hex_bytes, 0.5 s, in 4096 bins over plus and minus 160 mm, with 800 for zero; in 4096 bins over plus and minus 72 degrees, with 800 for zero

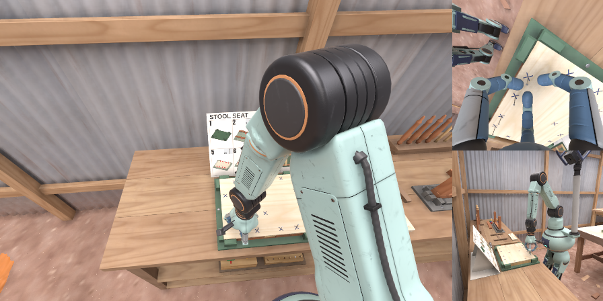R 58 714 260, 0 100 0, -8 0 100, 23, tips 0 -16 133, 23 13 137, -14 8 132. Base. Head -5 48. Camera 1564, 0 74 67, 100 0 0

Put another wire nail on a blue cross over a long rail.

3F97D9553800800800E178008008007D37E47E4800800800800800800800800
